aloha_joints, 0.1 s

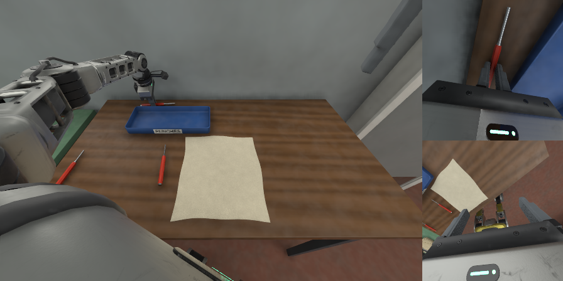R joints 136 31 -104 94 -50 98 -119, 386 -116 1227, 0 0 -100, 0 -100 0, 110. L joints 73 54 -82 42 83 -68 -68, 537 555 876, 16 11 -98, -82 -54 -19, 13. Torso joints 438. Base. Head 27 49. Camera 110 35 1308, 59 30 -75, 45 -89 0
[1.269, 0.946, -1.424, 0.735, 1.453, -1.194, -1.187, 0.12, 2.382, 0.533, -1.819, 1.638, -0.873, 1.716, -2.072, 1.00, 0.438, 0.000, 0.000, 0.000, 0.466, 0.849]

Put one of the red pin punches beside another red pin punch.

[1.291, 0.964, -1.421, 0.768, 1.442, -1.222, -1.172, 0.00, 2.383, 0.535, -1.819, 1.641, -0.872, 1.716, -2.071, 1.00, 0.438, 0.000, 0.000, 0.000, 0.466, 0.849]
